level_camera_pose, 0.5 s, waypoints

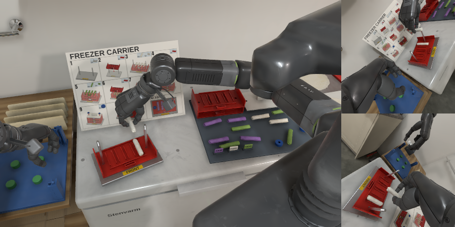R -127 618 601, -7 98 19, -93 0 -38, 4, tips 15 33 124, 16 59 125, 7 45 63, -10 43 56, -22 42 51. L -334 590 448, 0 100 0, -24 1 -97, 31, tips 15 -24 124, 23 -70 125, 6 -70 125, -10 -40 66, -21 -39 60. Base. Camera 782, 0 69 72, 100 0 0
R468655400493598519407500462004t500500500i500500500m500500500r500500500l500500500 L416647362500600500476501403031t500500500i500500500m500500500r500500500l500500500 B500500500

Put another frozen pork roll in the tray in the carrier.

R464681399491598518411500455000t501508498i501493498l501499501 L417647362500600500476500403031i501499501m500500501r500501499l501501500
